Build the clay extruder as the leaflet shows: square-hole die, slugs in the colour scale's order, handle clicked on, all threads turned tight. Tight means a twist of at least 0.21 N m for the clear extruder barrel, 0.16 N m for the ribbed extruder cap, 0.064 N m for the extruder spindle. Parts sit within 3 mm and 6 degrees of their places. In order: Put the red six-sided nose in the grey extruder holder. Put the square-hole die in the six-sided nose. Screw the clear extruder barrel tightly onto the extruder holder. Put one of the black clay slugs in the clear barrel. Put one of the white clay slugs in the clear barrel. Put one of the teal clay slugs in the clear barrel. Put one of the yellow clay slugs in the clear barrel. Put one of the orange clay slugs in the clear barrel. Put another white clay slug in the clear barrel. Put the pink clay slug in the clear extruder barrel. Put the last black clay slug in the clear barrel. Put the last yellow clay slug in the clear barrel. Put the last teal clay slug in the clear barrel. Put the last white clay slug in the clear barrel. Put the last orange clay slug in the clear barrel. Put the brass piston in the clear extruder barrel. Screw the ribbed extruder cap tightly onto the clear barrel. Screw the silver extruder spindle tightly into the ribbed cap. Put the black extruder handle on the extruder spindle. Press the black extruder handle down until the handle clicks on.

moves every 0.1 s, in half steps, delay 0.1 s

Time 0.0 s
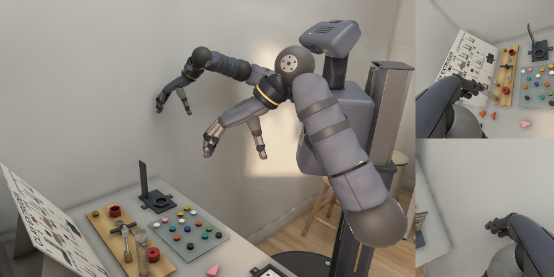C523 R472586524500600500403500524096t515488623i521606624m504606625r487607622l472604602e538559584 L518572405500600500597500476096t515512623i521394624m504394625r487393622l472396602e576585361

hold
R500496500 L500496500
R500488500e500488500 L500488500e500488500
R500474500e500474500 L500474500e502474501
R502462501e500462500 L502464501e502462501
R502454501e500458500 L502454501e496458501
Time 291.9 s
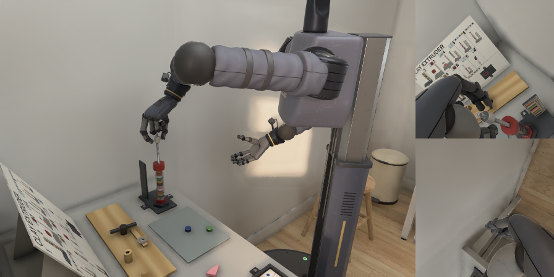C523 R534636554403489478483595527096t515488623i521606624m504606625r487607622l472604602e652582574 L461595481500600500582500558029t515475625i524431625m506431625r490460566l478461559e496527418

hold
hold
hold
hold
hold
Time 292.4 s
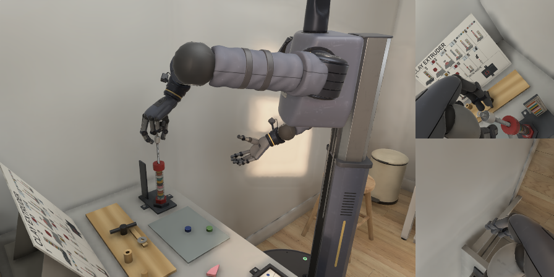C523 R534636554403489478483595527096t515488623i521606624m504606625r487607622l472604602e652582574 L461595481500600500581500559029t515475625i524431625m506431625r490460566l478461559e496527418

L500500500
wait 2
Lt500494500i500505500m500505500
hold
Lt500494500i500505500m500505500
Lt500495500i500505500m500505500
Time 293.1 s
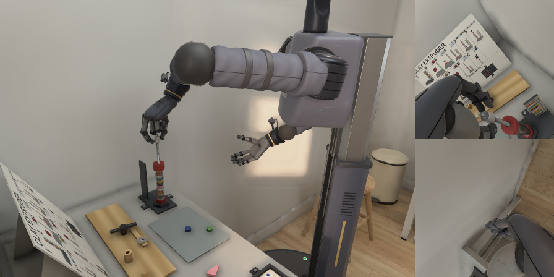C523 R534636553403489478483595527096t515488623i521606624m504606625r487607622l472604602e652582574 L461595481500600500581500559022t515472625i524435625m506435625r490460566l478461559e495527419

Lt500495500i500505500m500505500
Lt500495500i500505500m500505500
Lt500499500i500505500m500503500
Li500505500m500500499
L500502500t500497499i500502500m500502499
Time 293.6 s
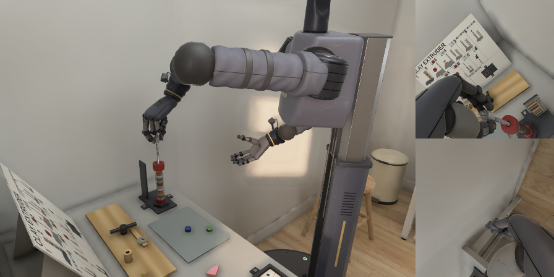C523 R534636553403489478483595527096t515488623i521606624m504606625r487607622l472604602e652582574 L462595481500600500581500559012t515468625i524441626m507440626r490460566l478461559e495527419

Lt501490498i499502499m500504499
Lt501485496i499503498m499506498r500500497l501499498
Li499504498l501499497
L500500500500524500500t501488496i499505498r500500497e507492481
L500500500500566500500m500506497r500500497l501500498
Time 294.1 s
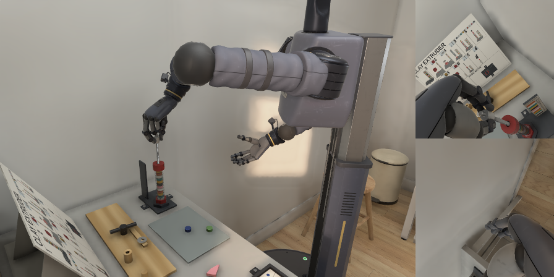C523 R534636553403489478483595527096t515488623i521606624m504606625r487607622l472604602e652582574 L462595481500600500581500559010t515466625i524442625m506440626r490460564l479461558e495527419

L500500500500594500500t501488496m500507497r500500497l501500498e532488424
L503500499502602501500t500487496i498506498l500500498
L503500499502604501500t500485495m500507497r500500497l500500498
L500500500500604500500i498507498m500508497l500500498e543498430
L500500500500596500500r500499497l500499498e535486450
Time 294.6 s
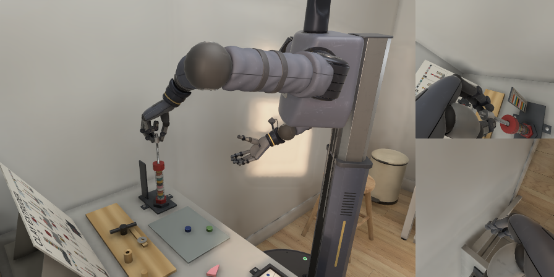C523 R534636553403489478483595527096t515488623i521606624m504606625r487607622l472604602e652582574 L462595481501600500599499483009t516466625i524442625m506440625r490460560l479460554e504526400

L500500500502580501500l500499498
L500500500502568501500e515490483
L500500500503566499500
L498500499502564501500t499486495m500507497r500499499l500499499
L498500499502564501500t498489497i499505498m500506498e496522498
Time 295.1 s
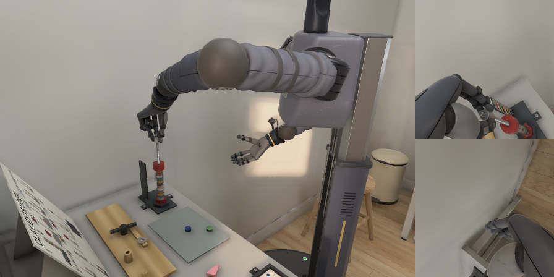C523 R534636553403489478483595527096t515488623i521606624m504606625r487607622l472604602e652582574 L462595481501600500561499421009t516466625i523442625m506440625r490459557l478459552e509523393

L500500500500564500500
L502500501500572500500r499499499
L503502499500580500500t500486496i499505498m500507497
L501502498500588500500t500485495i499506498e468536542
L500502500500596500500t500484495m500508497r500499500
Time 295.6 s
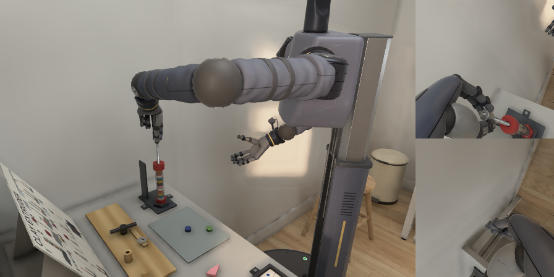C523 R534636553403489478483595527096t515488623i521606624m504606625r487607622l472604602e652582574 L462595481501600500502500400010t515466625i523443625m506440626r490458556l478458551e506533395

L501502503500604500500
L500502500500606500500t500485495e458516586
L500502500500606500500
L501502498499606502500e467498595
L500500500499586502500
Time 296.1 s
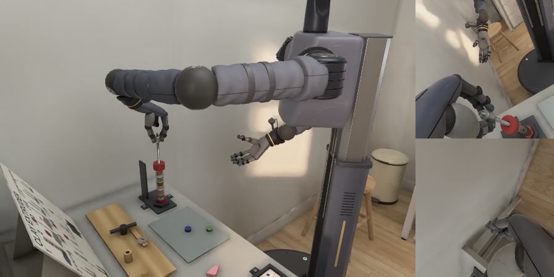C523 R534636553403489478483595527096t515488623i521606624m504606625r487607622l472604602e652582574 L462595481501600501420501439009t515465625i524442625m506440626r490457556l478458551e496539415

L498500499497544501500
hold
hold
hold
hold
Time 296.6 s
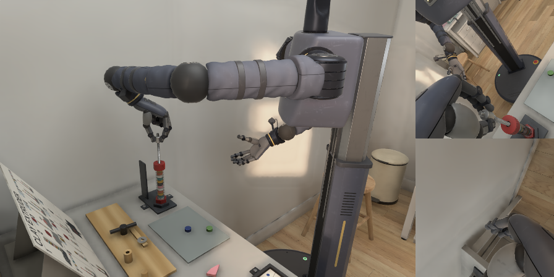C523 R534636553403489478483595527096t515488623i521606624m504606625r487607622l472604602e652582574 L462595481501600501403501474009t515465625i524442625m506440626r490457556l478458551e493538426

Lt499488496i499505498m500507497
L500500500500502500500t500496499i500502499m500503499
Lt500501500i500499500m500499500
L501502498500492500500t500502500i500498500m500498500
L500502500499456502500t500503500i500496500m500496500
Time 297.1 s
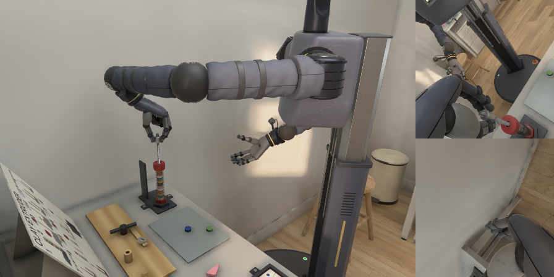C523 R534636553403489478483595527096t515488623i521606624m504606625r487607622l472604602e652582574 L462595481501600501403501475011t515467625i524442625m506439626r490457556l478458551e493538426

L500500500499418502500t500504500i500496500m500496500e518498426
L500498500500400500500t500508499i500491500m500492499r500500503l500500502
L500498500503396499500m500495499r500500504l500501503e536492406
L502500501502394501500t500504500r500501503l501502506
L499498502500396500500t500501500r500502506e546476418
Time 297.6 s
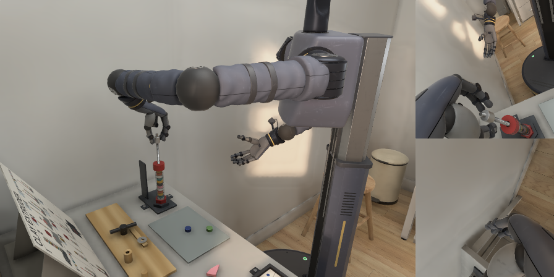C523 R534636553403489478483595527096t515488623i521606624m504606625r487607622l472604602e652582574 L462595481500600500442500419027t515474624i524433625m506432625r490457558l478459553e499538408

L501498503502402501500r500501504l500500503
L499498502502408501500l500500502e535446455
L499498502502420501500r500500502l500500502
L499498502500432500500l501501502
L501500503501438498500
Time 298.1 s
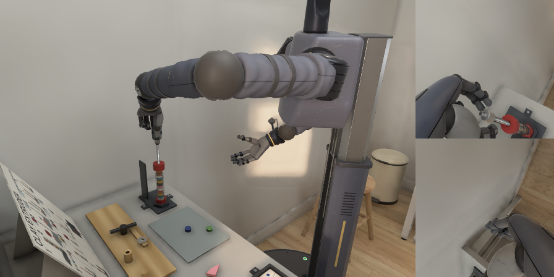C523 R534636553403489478483595527096t515488623i521606624m504606625r487607622l472604602e652582574 L462595481500600500525500403029t515475624i524431625m506431625r490459564l478460558e508527394

L502500501501440498500r500501501e505470503
L500500500500438500500e502502496
L498500499500434500500r500501501e495532496
L497498501500432500500
L496498500500422500500
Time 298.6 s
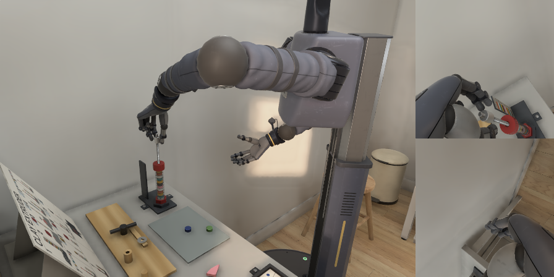C523 R534636553403489478483595527096t515488623i521606624m504606625r487607622l472604602e652582574 L462595481501600500574499433029t515475624i524431625m506431625r490460566l479461559e509524393

L497498501499412502500
L497500501499404502500
L497502501500398500500e457500575
L498500499500396500500
L500500500498396499500e462500593
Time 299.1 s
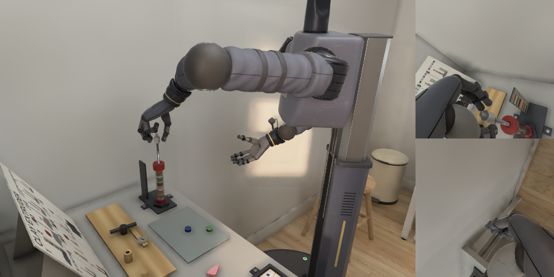C523 R534636553403489478483595527096t515488623i521606624m504606625r487607622l472604602e652582574 L461595481500600501600500508029t515475624i524431625m506431625r490460566l479461559e501526405

L502502501498426499500
L502500501498468499500
hold
hold
hold
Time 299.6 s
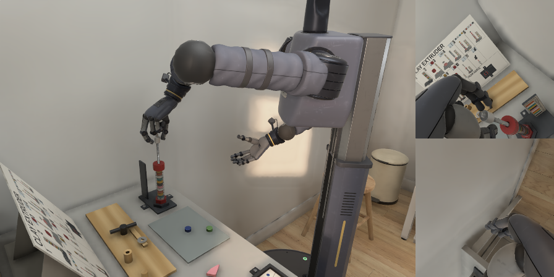C523 R534636554403489478483595527096t515488623i521606624m504606625r487607622l472604602e652582574 L462595481500600500582500557029t515475624i524431625m506431625r490460566l479461559e496526418

hold
L499500502t500495500i500505500m500504500
hold
Lm500504500
L501500498500498500500t500496500i500505500m500504500
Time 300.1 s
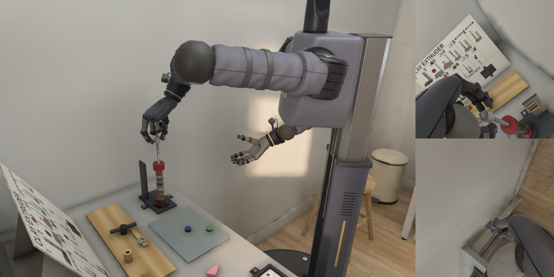C523 R534636554403489478483595527096t515488623i521606624m504606625r487607622l472604602e652582574 L462595481500600500582500557022t515472624i524435625m506434625r490460566l479461559e496526419

L500500500t500496500i500505500m500504500
Li500505500m500504500
Lt500496500i500505500m500504500
Lt500501500i500505500m500505500
Lt500499500i499501500m500501500
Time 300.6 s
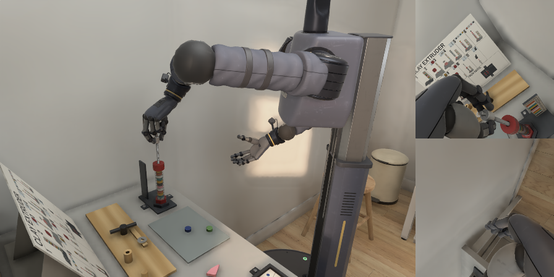C523 R534636553403489478483595527096t515488623i521606624m504606625r487607622l472604602e652582574 L462595481500600500581500558013t515468625i524441626m506439625r490460566l479461559e496526419

Lt501493498i499502499m500502499r500500499l500500499
Lt501485496i499503498m500503498r500500497l500500497
Lt502483495i499506498m500505498l501500497
L500500500500514500500t501486495m500506497r500500497
L500500500500552500500t501486496i498508498m499507497r500500497l501499497
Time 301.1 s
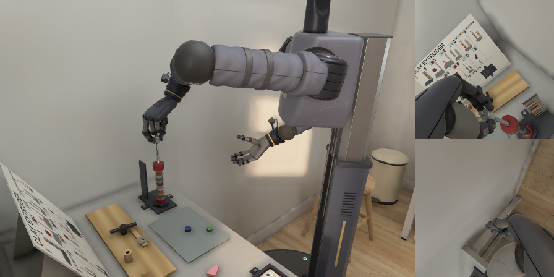C523 R534636553403489478483595527096t515488623i521606624m504606625r487607622l472604602e652582574 L462595481500600500582500558010t515466624i524442625m506440625r490460564l479461557e496526419

L500500500500586500500
L501500498500602500500r500500497e538492416
L503500499500604500500i499507497m500507497r500500497l500500498
L503500499502604501500
L502500501502598501500e539494441
